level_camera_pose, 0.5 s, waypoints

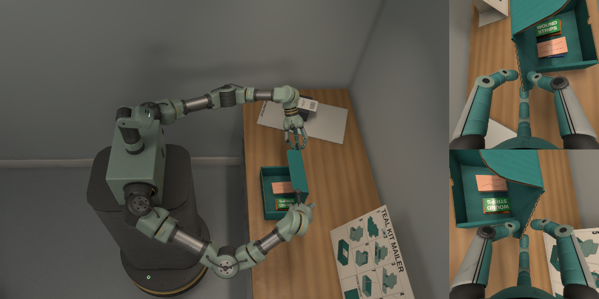R 320 1324 621, 33 75 57, 85 2 -52, 22, tips 0 -17 147, 18 11 146, -16 10 146. L 332 1326 935, 23 75 -62, -93 -3 -37, 20, tips 0 14 147, 18 -10 146, -17 -9 147. Base. Camera 2356, 0 82 57, 100 0 0
R580831405533575557585502448022t500500500i500500500m500500500 L583831484523575438407497463020t500500500i500500500m500500500 B500500500

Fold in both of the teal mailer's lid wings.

R580832406533575557585502448000t500509500i493496500m507495500 L583832483523575438407497462009t500499499i493504500m508504500
